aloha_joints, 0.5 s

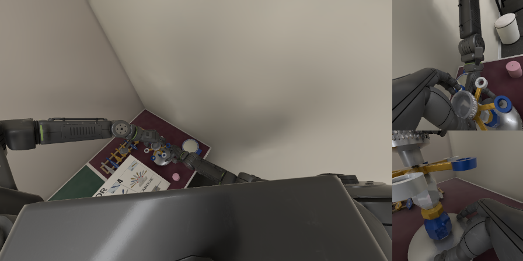R joints 10 0 -54 56 13 -3 59, 389 148 26, -6 77 -64, 100 7 0, 48, tips 18 -2 105, 16 81 106, 6 38 53, -8 36 47, -18 35 43. L joints 81 55 -127 106 112 -21 -62, 387 173 172, 0 0 -100, -8 100 0, 55, tips 13 -6 105, 20 -73 105, 5 -74 105, -8 -34 55, -18 -33 50. Torso joints 909. Base. Head -5 61. Camera 117 -5 781, 48 -4 -87, -9 -100 0
[1.420, 0.957, -2.213, 1.858, 1.959, -0.368, -1.075, 0.68, 0.013, -0.006, 0.105, 0.020, -0.073, 0.105, 0.005, -0.074, 0.105, -0.008, -0.034, 0.055, -0.018, -0.033, 0.050, 0.172, -0.006, -0.941, 0.978, 0.230, -0.052, 1.025, 0.60, 0.018, -0.002, 0.105, 0.016, 0.081, 0.106, 0.006, 0.038, 0.053, -0.008, 0.036, 0.047, -0.018, 0.035, 0.043, 0.909, 0.000, 0.000, 0.000, -0.086, 1.064]

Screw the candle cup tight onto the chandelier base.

[1.399, 0.959, -2.182, 1.841, 1.990, -0.405, -1.125, 0.56, 0.013, -0.011, 0.105, 0.020, -0.067, 0.105, 0.006, -0.069, 0.105, -0.008, -0.034, 0.055, -0.017, -0.033, 0.050, 0.176, -0.015, -0.944, 0.956, 0.229, -0.051, 1.024, 0.42, 0.013, 0.014, 0.106, 0.014, 0.066, 0.107, 0.006, 0.038, 0.053, -0.008, 0.035, 0.047, -0.018, 0.035, 0.043, 0.909, 0.000, 0.000, 0.000, -0.086, 1.063]
